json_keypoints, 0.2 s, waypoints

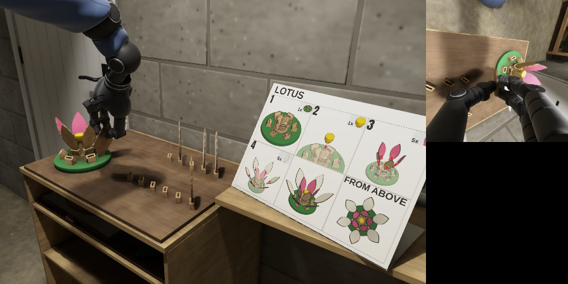R 149 -922 177, 51 26 -82, 63 53 57, 0, tips 0 -11 176, 15 9 178, -15 8 178. Base. Camera -790 -1011 511, 90 -21 -38, -22 -98 1
{"arm": {"points": [87.9, -953.3, 275.3, 143.1, -927.1, 171.6, 155.7, -916.4, 182.9], "thumb": [0.0, -11.4, 176.1], "index": [15.2, 8.9, 177.8], "middle": [-15.2, 8.5, 178.2]}, "base": [0.0, 0.0, 0.000]}

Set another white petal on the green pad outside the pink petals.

{"arm": {"points": [101.2, -946.8, 244.8, 169.1, -908.9, 152.8, 181.1, -901.4, 166.9], "thumb": [0.0, 13.2, 163.0], "index": [15.2, -10.2, 168.5], "middle": [-15.2, -11.5, 167.9]}, "base": [-0.1, 0.1, 0.000]}
